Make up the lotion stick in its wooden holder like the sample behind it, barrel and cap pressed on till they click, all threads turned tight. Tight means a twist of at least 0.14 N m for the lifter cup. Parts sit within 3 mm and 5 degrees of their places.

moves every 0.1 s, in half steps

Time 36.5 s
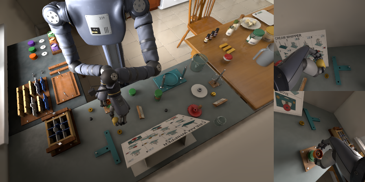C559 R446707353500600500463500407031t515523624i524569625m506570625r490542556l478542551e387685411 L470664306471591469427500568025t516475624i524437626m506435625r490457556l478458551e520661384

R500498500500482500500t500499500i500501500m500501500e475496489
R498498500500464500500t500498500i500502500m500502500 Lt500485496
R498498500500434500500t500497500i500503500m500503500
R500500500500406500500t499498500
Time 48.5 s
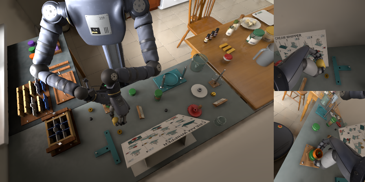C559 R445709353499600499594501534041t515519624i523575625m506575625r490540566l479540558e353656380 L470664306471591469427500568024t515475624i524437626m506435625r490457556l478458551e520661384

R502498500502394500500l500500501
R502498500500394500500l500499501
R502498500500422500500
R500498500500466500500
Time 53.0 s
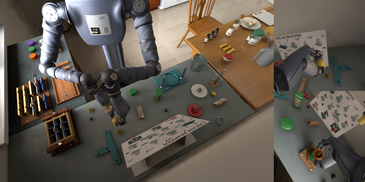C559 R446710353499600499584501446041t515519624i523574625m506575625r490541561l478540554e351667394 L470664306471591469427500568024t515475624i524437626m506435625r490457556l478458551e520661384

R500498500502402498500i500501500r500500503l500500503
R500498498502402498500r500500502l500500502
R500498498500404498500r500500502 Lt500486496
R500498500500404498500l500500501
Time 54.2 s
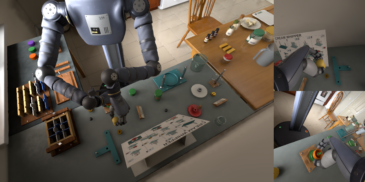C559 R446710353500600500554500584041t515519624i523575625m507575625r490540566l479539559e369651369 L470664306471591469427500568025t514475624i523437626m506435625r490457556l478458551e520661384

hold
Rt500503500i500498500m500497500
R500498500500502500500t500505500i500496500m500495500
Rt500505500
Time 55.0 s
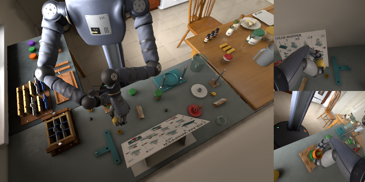C559 R446710353500600500560500580035t515521625i524570625m506571625r490540566l479539559e367651370 L470664306471591469427500568025t515475624i523437626m506435625r490457556l478458551e520661384

R498504500500546500500t501512497i500497499m500494498r500501498l500501498
R498504500500568500500t501511498r500500497l501500497
R500504500498586500500t501511498i500495499m500494499r500500497l501500497
R500502502498592500500t501512498i499494499m500493498r500500497l501500498
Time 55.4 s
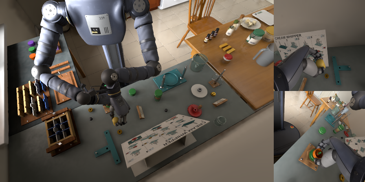C559 R446711353499600499590501543031t515524624i524570625m506570625r490540563l479539557e357654376 L470664306471591469427500568025t515475624i523437626m506435625r490457556l478458551e520661384

R500502502500594500500t502513497i499493499r500500497l500500498
R500502500500594500500t502515497i499493499m499492498r500500497l500500498
R500502500500594500500t503516496i499492498r500500497l500500498
R500502502500594500500r500500497l500501498
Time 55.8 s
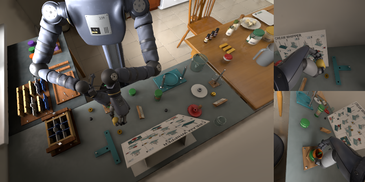C559 R446711353499600500596501473031t515524624i524570625m506569625r491540560l479539554e348660387 L470664306471591469427500568025t515475624i523437626m506435625r490457556l478458551e520661384

R500504500500594500500r500501498l500501498
R502504500500596500500
R502502500498596500500
R500502500500594502500r499501499l500501499
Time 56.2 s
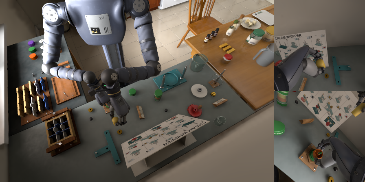C559 R446711353500600500555500417030t515524624i524569625m506569625r491541558l479540552e356673399 L470664306471591469427500568025t515475624i523437626m506435625r490457556l478458551e520661384

R500502500500594502500
R502504500500596502500
R502502500500590502500r500501499
R500502500500556502500
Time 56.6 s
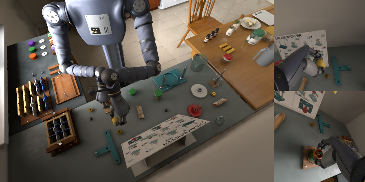C559 R446711353501600500488500401030t515524624i524569625m506569625r490542557l478541552e376683409 L470664306471591469427500568025t515475624i523437626m506435625r490457556l478458551e520661384

Re521502497
Lt503485497i499508497
hold
Rt501513497i499495499m500494498r500501499
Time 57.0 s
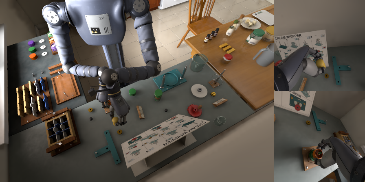C559 R446711353500600500480500402030t515524624i524569625m506569625r490542556l478541551e378684408 L470664306471591469427500568025t516475624i524437625m506435625r490457556l478458551e520661384

R500498500t500504499i500498499m500498499r500501500
R500496500502494500500t500499500i500501500m500501500r500499500
R500498500500480500500t500498500i500502500m500502500r500499500
R500500500500466500500t500497500i500503500m500503500
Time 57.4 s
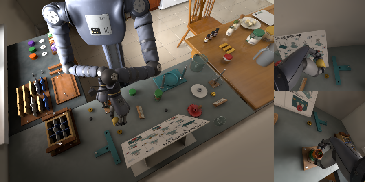C559 R446711353500600500487500401034t515521624i524571625m506570625r490542556l478541551e376683408 L470664306471591469427500568025t516475624i524437625m506435625r490457556l478458551e520661384

R500500500500440500500i500503500m500503500
R500500500500414500500t500498500i500501500
R500500500500402500500m500503500r500500501l500500501e405448458
R500500500502402498500i500501500r500499502
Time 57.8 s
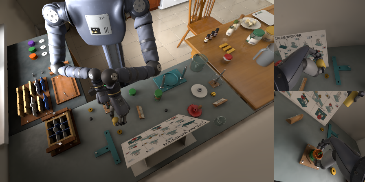C559 R446711353499600500544500410039t515519624i524573625m506574625r490542556l478541551e360676401 L470664306471591469427500568025t516475624i524437625m506435625r490457556l478458551e520661384

R500498502502402498500r500499506l500498505 Lt501486497
R500498502500402498500i500502501r500499504l500499503
R500498500500404498500r500500503l501497504
R498500498502406498500r500500502l501499503
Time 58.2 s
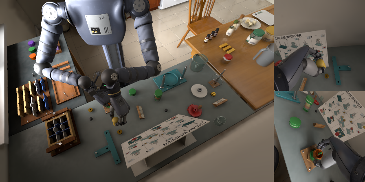C559 R446711353499600499593501463041t515519624i524575625m506575625r490540561l478539556e349662389 L470664306471591469427500568025t516476624i524437625m506435625r490457556l478458551e520661384

R498500498502406498500l501499503
R500498498500406498500r500500502
R502498500500404500500r500500502
R502498500502402500500r500500502l500501501
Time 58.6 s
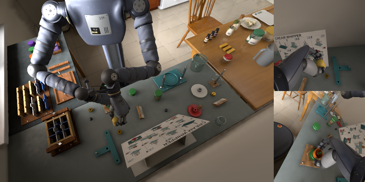C559 R445711353499600499594501533041t515519624i524575626m506575625r490540564l479538559e354653377 L470664306471591469427500568025t516476624i524437625m506435625r490457556l478458551e520661384

R502500500502402500500r500500502
R502500500500406500500
R500498500500436500500 Lt500485496
R500498500500474500500
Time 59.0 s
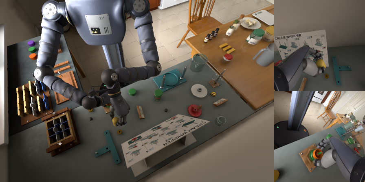C559 R446711353500600499556500583041t515519624i524575626m506575625r490540566l479539559e368650369 L470665306471591469427500568025t515476624i524437625m506435625r490457556l478458551e520661384

hold
R500500502500500500500
Rt500502500i500496500m501498500
Rt500504500i500494500m501495500
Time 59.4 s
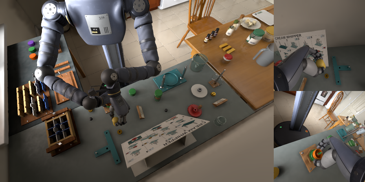C559 R446711353500600500554500584040t515519624i524574626m506575625r490540566l479539559e369650368 L470664306471591469427500568024t515475624i524437625m506435625r490457556l478458551e520661384

R500500500500502500500t500504500i500494500
Rt500504500i500494500m500495500
R498500500500504500500t500499500i499499500m500495500
R500502500500508500500t500502500i499497499m500499500
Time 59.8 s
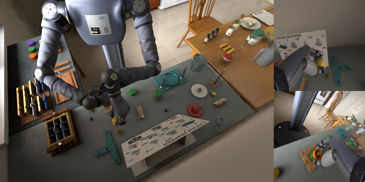C559 R446710353500600500555500583033t515521624i524569626m507570626r490540566l479539559e368650369 L470664306471591469427500568024t515475624i524437625m506435625r490457556l478458551e520661384

R500504500500512500500t501510498i499494498m499497498r500500498l500500499
R498504500500526500500t501517497i499492498m499495498r500500497l500500497
R498504500500542500500t502518496i499491498m500493498l501500497
R498504500500568500500i499490498m500492498r500500497
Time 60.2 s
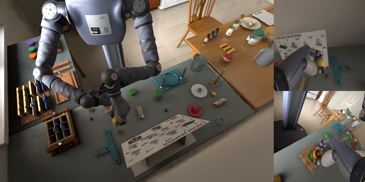C559 R446711353500600500571500571031t514523624i524569625m506569625r490540563l479539557e364651371 L470664306471591469427500568024t515475624i524437625m506435625r490457556l478458551e520661384

R500504500500592500500r500500497l501501498
R500504500500600500500l500500498
R498504500500598500500r500500497l500500498e447524552
R498506500500596500500l500500498
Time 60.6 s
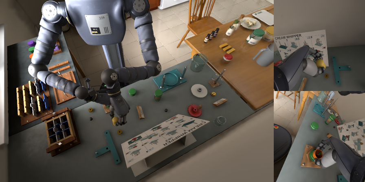C559 R446711353499600500600501508030t514523624i524568626m506569625r491540560l479540554e351656381 L470664306471591469427500568024t515475624i524437625m506435625r490457556l478458551e520661384

R498506500498596500500r499501497l500501498
R498504500498598500500
R500506500500602502500 Lt502485496
R500506500500608502500r500501498l500501498
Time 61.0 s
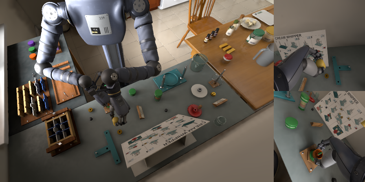C559 R446711353500600500579501439030t514523624i525568626m506569625r490541558l478541553e351666393 L470664306471591469427500568024t515475624i524437625m506435625r490457556l478458551e520661384

R500504500500610500500
R498506500500610500500
R498506500500610502500r500502499
R500504500499598504500
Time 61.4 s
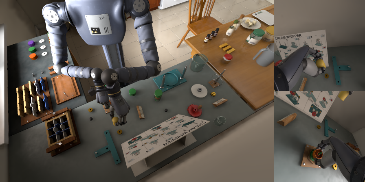C559 R446712353501600501519501402030t515523624i524568626m506569625r490542556l478542551e369681406 L470664306471591469427500568024t515475624i524437625m506435625r490457556l478458551e520661384

R500504502499556504500
R500504502500518502500
hold
hold
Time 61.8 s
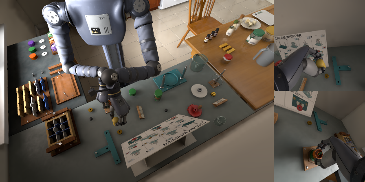C559 R446712353500600500484500401030t514523624i524568626m506569625r490543555l478542551e377684409 L470664306471591469427500568024t515475624i524437625m506435625r490457556l478458551e520661384

R500500500502498502500t502511498i499494499m500495499
R500500500502494502500t500503500i500499500m500499500
R498500500500482500500t499499500i500501500m500501500
R498500500500466500500t499498500i500502500m500502500
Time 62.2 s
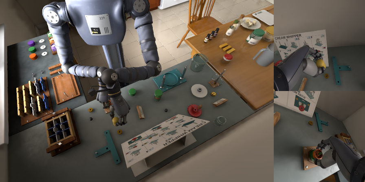C559 R446712353500600500490500400033t514521625i525569626m506570625r490543555l478542551e376683408 L470664306471591469427500568024t515475624i524437625m506435625r490457556l478458551e520661384

R500500500500438500500t500497500i500503500m500504500e433476475
R500500500500414500500t500496500i500504500m500504500
R498500500500406500500
R500498502502404498500t500499500i500503500m500502500r500499502l500499501
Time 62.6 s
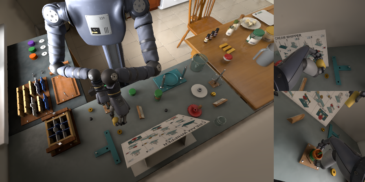C559 R446712353498600500546501411041t514518624i525573626m506574625r490543555l478542551e359676401 L470664306471591469427500568024t515475624i524437625m506435625r490457556l478458551e520661384

R502498502502402498500i499502500r500498506l500498505e431430443
R500498500500402498500t501501500r500498504l500499504
R498498498500406498500r500499506l501499506
R500498498502408498500r500499505
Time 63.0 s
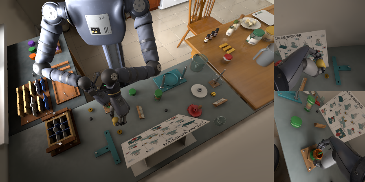C559 R446712353499600500594501465042t515518624i524575626m506575625r490541561l478540556e348661388 L470664306471591469427500568024t515475624i524437625m506435625r490457556l478458551e520661384

R500498498502408498500r500499505l501499504
R502498498500408498500r500500502
R502500500500406498500r500500501
R502500500502404500500
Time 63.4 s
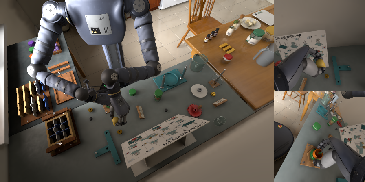C559 R445712353500600499594501533042t515518624i524575626m506575625r490540565l479539559e354652376 L470664306471591469427500568024t515475624i524437625m506435625r490457556l478458551e520661384

R502498500500402500500
R502498500500404500500
R500498500500436500500
R500498500500476500500
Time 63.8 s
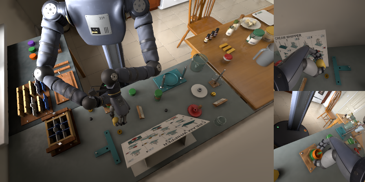C559 R446711353500600500556500583042t515518624i524575626m506575625r490540566l479539559e368650369 L470665306471591469427500568024t515475624i524437625m506435625r490457556l478458551e520661384

hold
hold
R500502500t500503500i500496500m500497500
Rt500505500i500493500m500495500
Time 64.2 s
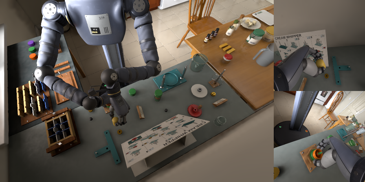C559 R446711353500600499554500584041t515519624i524574626m506574625r490540566l479539559e369650368 L470664306471591469427500568024t515475624i524437625m506435625r490457556l478458551e520661384

R500500502500502500500t500505500m500495500
R500500502500504500500t500505500m500495500
R500502500500508500500t500500499i500499500m500497500
R500502500500514500500t501507499i499494499m500497499
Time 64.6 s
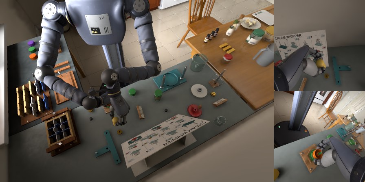C559 R446712353500600500557500582034t515521625i524570626m506570626r490540566l479539559e368650369 L470664306471591469427500568024t515475624i524437625m506435625r490457556l478458551e520661384

R500504500500530500500t501514497i499491498m500494498r500500497l500500498
R498504500500546500500t502519496i499489497m500492497l501500497
R498504500500568500500r500500497
R498504498500588500500t502518496m499492497r500500497l501501497
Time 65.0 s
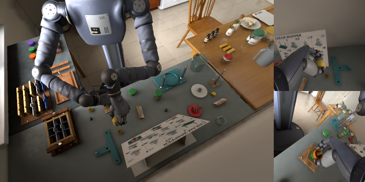C559 R446712353500600500582500558031t514523624i524568626m507569625r490540563l479539557e360652373 L470664306471591469427500568024t515475624i524437625m506435625r490457556l478458551e520661384

R498504500500594500500
R498504500500594500500t503518496r500500497l500500498
R498504500500592500500r500500497l500500498e466540558
R498504500498592500500
